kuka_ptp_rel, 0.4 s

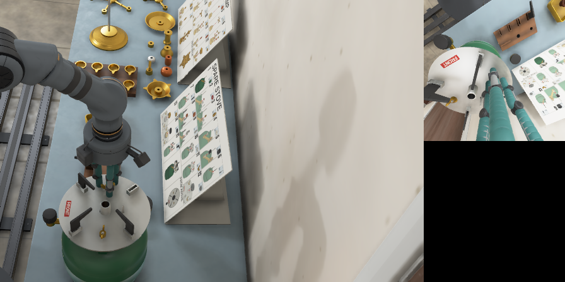R joints 38 -56 22 111 -14 54 170, 505 8 272, 1 0 -100, -24 97 0, 27. Torso joints 832. Camera 568 -783 1391, 13 64 -76, 99 -3 15

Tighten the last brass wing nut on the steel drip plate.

PTP_REL {A1 -0.17, A2 0.63, A3 -2.22, A4 -2.20, A5 -1.44, A6 5.42, A7 -14.63}
